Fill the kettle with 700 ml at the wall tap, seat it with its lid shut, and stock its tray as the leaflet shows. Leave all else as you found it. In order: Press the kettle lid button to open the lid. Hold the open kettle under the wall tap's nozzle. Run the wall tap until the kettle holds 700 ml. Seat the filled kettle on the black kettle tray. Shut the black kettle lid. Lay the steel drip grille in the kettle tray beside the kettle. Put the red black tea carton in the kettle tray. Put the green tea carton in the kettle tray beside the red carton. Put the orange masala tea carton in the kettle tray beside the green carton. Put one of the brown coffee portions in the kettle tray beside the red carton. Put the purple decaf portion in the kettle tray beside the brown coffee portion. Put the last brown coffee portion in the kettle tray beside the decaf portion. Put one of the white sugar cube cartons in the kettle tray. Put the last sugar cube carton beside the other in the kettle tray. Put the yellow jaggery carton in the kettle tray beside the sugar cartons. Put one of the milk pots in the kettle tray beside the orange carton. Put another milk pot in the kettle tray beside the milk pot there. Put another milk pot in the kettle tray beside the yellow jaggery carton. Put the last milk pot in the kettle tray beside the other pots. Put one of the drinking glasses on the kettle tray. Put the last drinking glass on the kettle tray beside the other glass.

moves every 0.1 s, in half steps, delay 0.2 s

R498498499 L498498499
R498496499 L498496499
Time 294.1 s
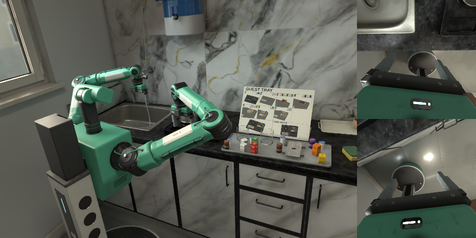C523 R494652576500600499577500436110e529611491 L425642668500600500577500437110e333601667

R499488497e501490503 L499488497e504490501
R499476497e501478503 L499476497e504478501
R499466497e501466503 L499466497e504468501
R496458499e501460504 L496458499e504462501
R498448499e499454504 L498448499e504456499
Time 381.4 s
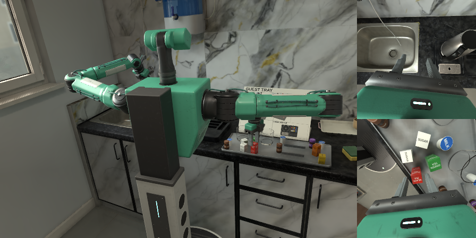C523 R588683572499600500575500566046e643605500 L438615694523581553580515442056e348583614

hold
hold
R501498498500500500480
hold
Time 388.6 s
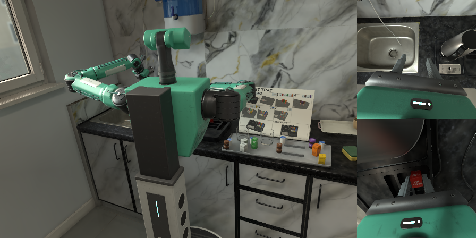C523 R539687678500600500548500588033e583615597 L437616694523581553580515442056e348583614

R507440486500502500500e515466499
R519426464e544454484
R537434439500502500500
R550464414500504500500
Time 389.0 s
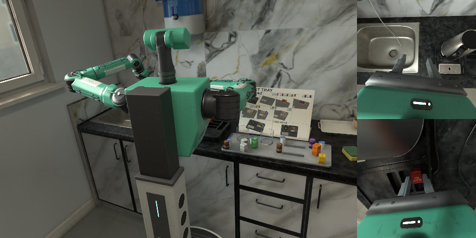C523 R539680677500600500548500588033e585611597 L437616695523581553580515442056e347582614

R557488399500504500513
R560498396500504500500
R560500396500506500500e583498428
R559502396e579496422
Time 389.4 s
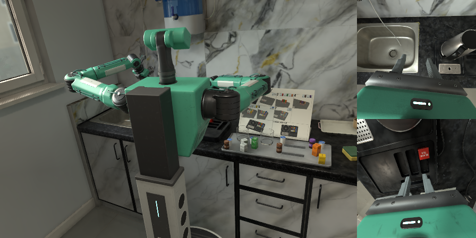C523 R547672665500600500550500587033e603605587 L437615694523581553580515442056e347582614

R559502396497504501500e574494418
R560502396497504501500
R560502396498506499500
R561502394
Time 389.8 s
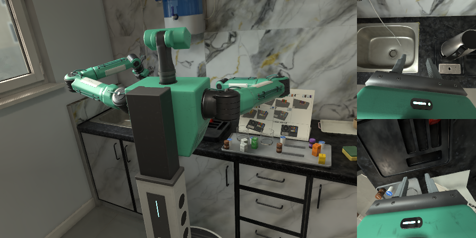C523 R561672641500600501553499585046e621604570 L437616694523581553580515442056e347583614

R559502394500504500500
R560500396500504500500
R561500394498506499500e544490390
R558500398e535490391
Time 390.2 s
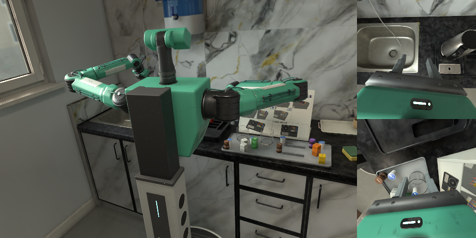C523 R573672620500600501556499583046e633604550 L437615694523581553580515442056e347583614

R558502398500504500500e530490381
R558506398499504502500
R550514414497504501500
R530528445498504499500
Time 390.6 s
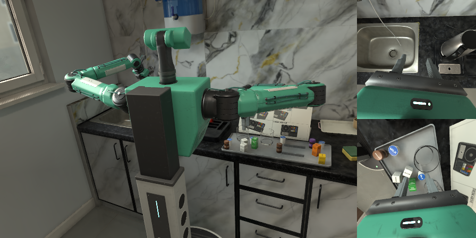C523 R585672598500600501558499581046e641602525 L438615694523581553580515442056e347582614

R513530475
hold
R501502498
hold
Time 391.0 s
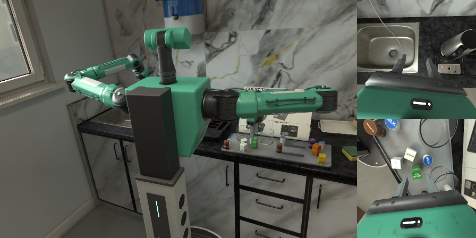C523 R592677586500600500560500580046e643603510 L438615694523581553580515442056e348582614

hold
R501498498
hold
R500498500
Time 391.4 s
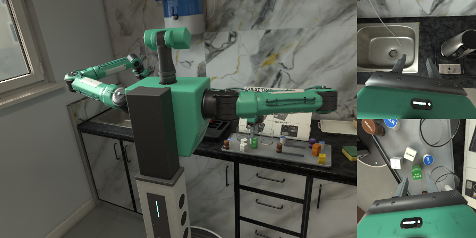C523 R592678586500600500561500580046e643603510 L438615694523581553580515442056e348582614

hold
R498498499
hold
hold
R501500498
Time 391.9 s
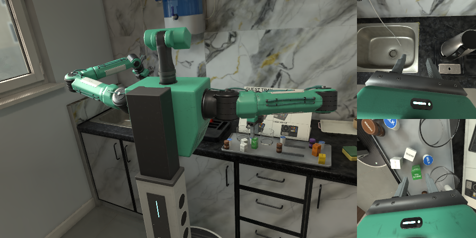C523 R592678586500600500561500580046e643603510 L438615694523581553580515442056e348582614

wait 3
R501510498
R501524498
R501532498
R501532498
R501530498
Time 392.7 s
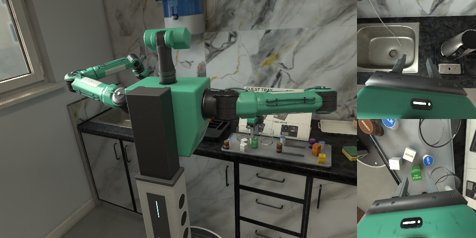C523 R592680586500600500561500580046e643604511 L438615694523581553580515442056e348582614

R499524497
hold
R498502499
hold
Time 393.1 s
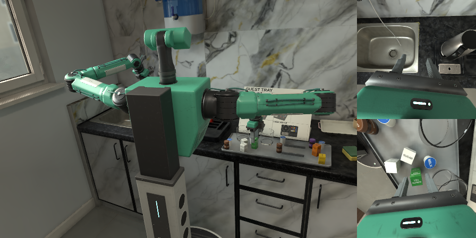C523 R593687586500600500561500580046e643607512 L438615694523581553580515442056e348582614

R499498497500500500480
hold
R501498498
hold
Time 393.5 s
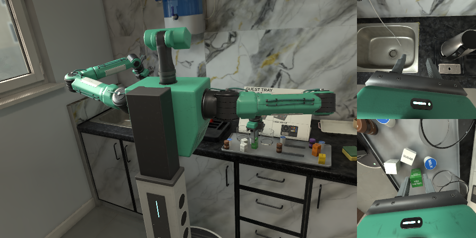C523 R592687586500600500561500580029e643607512 L438615694523581553580515442056e348582614

hold
R499500497500500500497
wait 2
R501478498
R501452498
R501420498
R497402501e501466496
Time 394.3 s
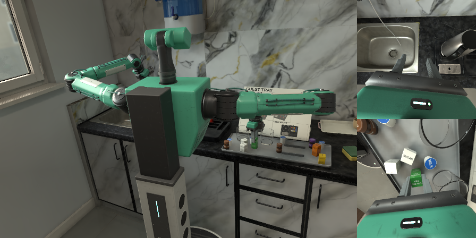C523 R592686586500600500561500580028e643606512 L438615694523581553580515442056e348582614

R487398519e501464522
R476414542500498500500e498472554
R462450569500496500500e491486590
R453482589500496500500e486492612
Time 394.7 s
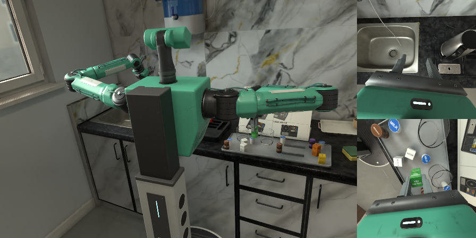C523 R592667588500600500561500580028e643600511 L438615694523581553580515442056e347582614

R449502596500496500500
R448508598500494500500
R446510598502494501500
R446508598502494501500
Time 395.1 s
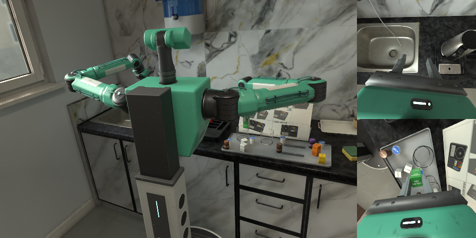C523 R584661602500600500559500581028e640598532 L438615694523581553580515442056e348582614

R448508598e450502605
R450508599502496501500
R450508597502496501500
R449508596502494501500
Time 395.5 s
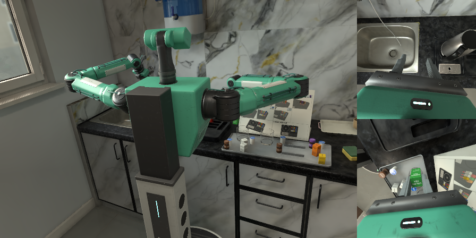C523 R572663626500600499555501583028e631599555 L437615694523581553580515442056e347582614

R449508596
R449508596502496501500
R451508595502494501500e418508581
R451510595503494499500e414504575
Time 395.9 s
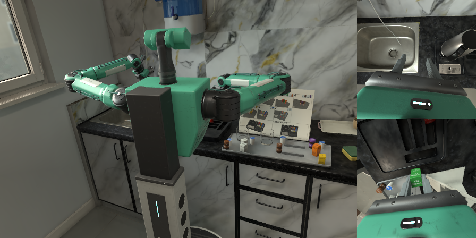C523 R561665647500600499552501585028e618601574 L437616694523581553580515442056e347583614

R452520591503496499500
R458532581502496501500
R475544553
R493546519
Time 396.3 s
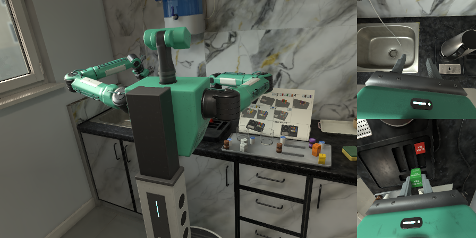C523 R550668667500600499549500587028e600603589 L437616694523581553580515442056e347582614

R504530499
R504510495
hold
R501498498
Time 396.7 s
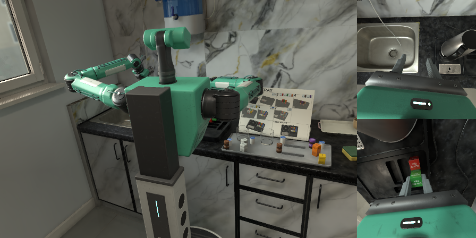C523 R547677674500600500548501588028e592608593 L437616694523581553580515442056e347582614

hold
hold
hold
hold
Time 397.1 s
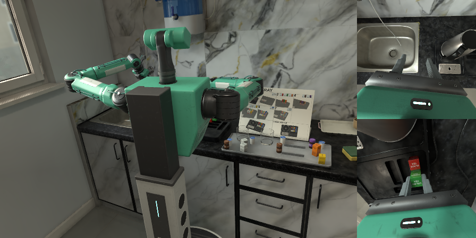C523 R547677674500600500548500588028e592608593 L437616694523581553580515442056e347582614

hold
hold
R501498496
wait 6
R499502497
R498506499
R496510499500498500500
R496510499
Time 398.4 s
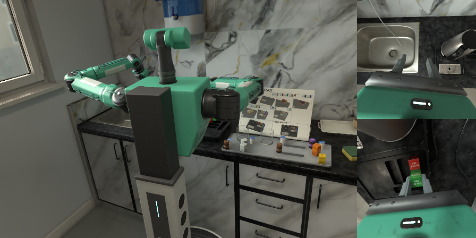C523 R547677674500600500548500588028e593609593 L437616694523581553580515442056e347582614

R499514497
R501518498
R501524498
R501526498
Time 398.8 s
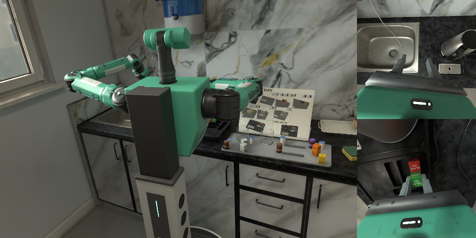C523 R546679674500600500547500588028e592610594 L437616694523581553580515442056e347582614

R501522498
R501516498e489504507
R499508497
hold
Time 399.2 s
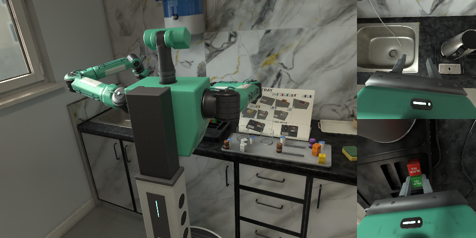C523 R546684674500600500547500588028e590613594 L437616694523581553580515442056e347582614

hold
hold
hold
R501500496500500500505
hold
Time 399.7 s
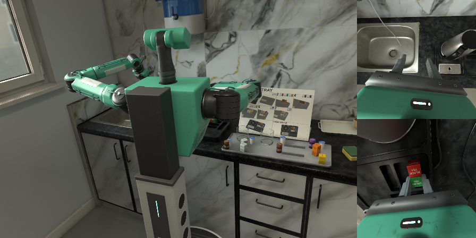C523 R546686674500600500547500588028e590613594 L437615694523581553580515442056e347582614

hold
hold
R501486498
R501466498
R508442490500502500500
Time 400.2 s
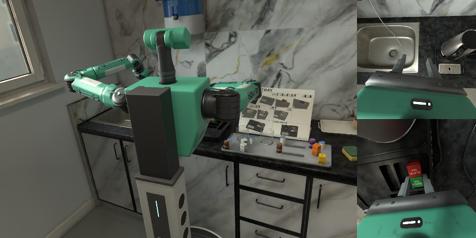C523 R546686674500600500547500588033e590613594 L437616694523581553580515442056e347582614

R522424474500504500500
R544434454500506500500
R566460434500508500500e574476452
R577486421500510500513e584488437
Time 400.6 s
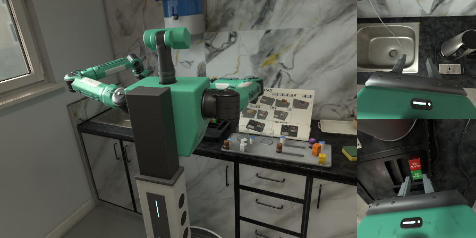C523 R547676673500600500549500587033e594608592 L437616695523581553580515442056e347582614

R580496418500512500500e582490432
R578502419500512500500
R577500421500512500500
R578500419499512502500
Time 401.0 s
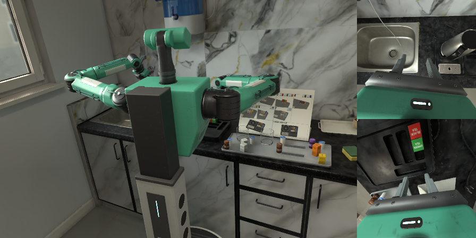C523 R562671658500600500554499584046e612604580 L438616694523581553580515442056e347582614

R580500418497512501500
R581500416498512499500e556494414
R580500418500512500500e550492414
R578500419500512500500e544496412
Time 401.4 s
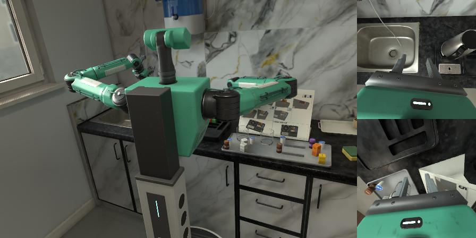C523 R578671642500600500562500579046e626604562 L437615694523581553580515442056e347583614

R580502418498510499500e539500410
R580500418500510500500e536496407
R578500419500512500500e529494406 Le505500504
R578500419500512500500e524500404
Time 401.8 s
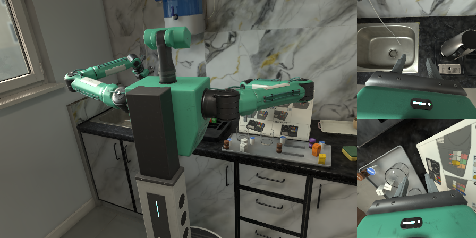C523 R595672625500600500568500573046e636603543 L437615694523581553580515442056e347582614

R580496420500512500500e518492407
R578502418498512499500
R578500419498512499500
R577498421500510500500
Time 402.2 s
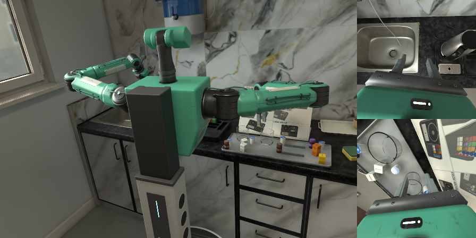C523 R609672611500600501573499568046e642601522 L438615694523581553580515442056e347582614

R578500419500512500500
R578500418500512500500
R576500419500512500500e492490423
R578500419498512499500
